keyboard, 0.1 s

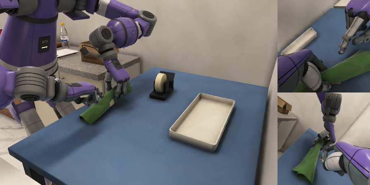R -158 338 609, 25 93 27, 64 -37 68, 0, tips 33 78 94, 29 110 121, 5 40 64, -10 38 59. L -92 347 735, -13 99 11, -78 -17 60, 16, tips 15 -23 125, 24 -54 126, 7 -55 126, -10 -44 56. Base. Camera 396, 0 42 91, 100 0 0

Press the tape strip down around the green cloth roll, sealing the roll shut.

R> a10 w5 e4 L> f1 i1 j2 x14
